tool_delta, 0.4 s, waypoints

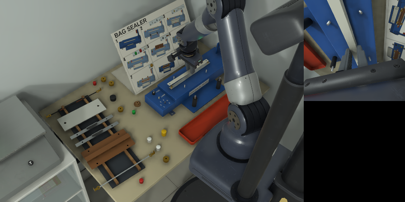R 168 1084 1102, 15 98 14, -67 -1 74, 15. Base. Camera 1185, 0 76 65, 100 0 0

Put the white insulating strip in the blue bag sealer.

R490500508500494501495 B500500500
